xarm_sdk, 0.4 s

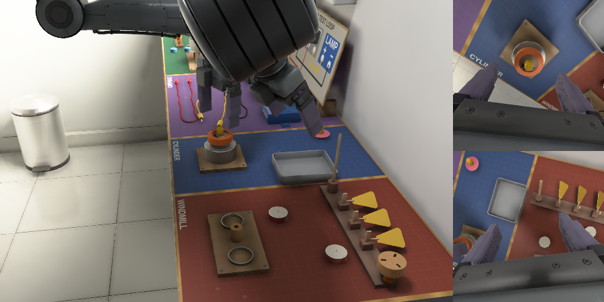R 321 -268 189, 49 -4 -87, -7 -100 0, 94. L 310 -45 121, 0 0 -100, -2 -100 0, 94. Base. Camera -262 -821 566, 53 69 -49, 79 -61 -2
right.set_servo_cartesian([320.8, -267.7, 189.5, 179.8, -29.5, -3.9])
right.set_gripper_position(850)
left.set_servo_cartesian([309.7, -44.7, 121.1, -179.9, 0.1, -0.9])
left.set_gripper_position(850)
base.move(0.0, 0.0, 0.0)

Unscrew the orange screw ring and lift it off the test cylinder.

right.set_servo_cartesian([320.7, -267.8, 189.3, 180.2, -29.4, -4.2])
left.set_servo_cartesian([311.2, -45.0, 113.3, -180.0, 0.1, -8.8])
left.set_gripper_position(669)
base.move(0.0, 0.1, 0.0)
